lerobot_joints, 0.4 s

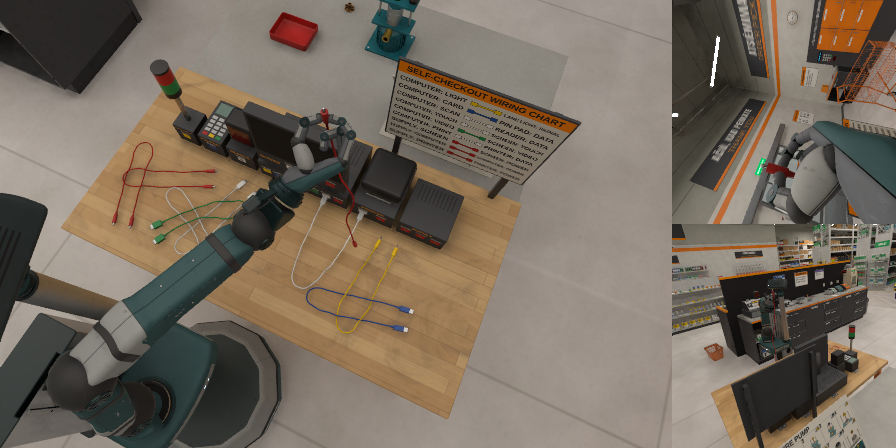R joints -68 10 81 -26 116, 283 614 1529, -27 78 57, 93 37 -6, 2, tips 19 33 107, 21 54 108, 6 46 62. Torso joints 570. Base. Camera 463 260 2088, -15 31 -94, 91 42 0
{"j1.pos": -67.9, "j2.pos": 10.1, "j3.pos": 81.5, "j4.pos": -26.4, "j5.pos": 115.6, "grip.pos": 2, "thumb_x.pos": 19.3, "thumb_y.pos": 33.1, "thumb_z.pos": 107.3, "index_x.pos": 21.4, "index_y.pos": 54.3, "index_z.pos": 108.2, "middle_x.pos": 6.2, "middle_y.pos": 45.5, "middle_z.pos": 62.1, "t1.pos": 569.6, "forward.pos": 0.0, "left.pos": 0.0, "turn_left.pos": 0.0}

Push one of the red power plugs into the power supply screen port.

{"j1.pos": -73.8, "j2.pos": 6.9, "j3.pos": 86.4, "j4.pos": -26.6, "j5.pos": 116.5, "grip.pos": 0, "thumb_x.pos": 20.2, "thumb_y.pos": 41.5, "thumb_z.pos": 103.1, "index_x.pos": 20.7, "index_y.pos": 44.4, "index_z.pos": 102.1, "middle_x.pos": 6.2, "middle_y.pos": 45.6, "middle_z.pos": 62.1, "t1.pos": 569.6, "forward.pos": 0.0, "left.pos": 0.0, "turn_left.pos": 0.0}
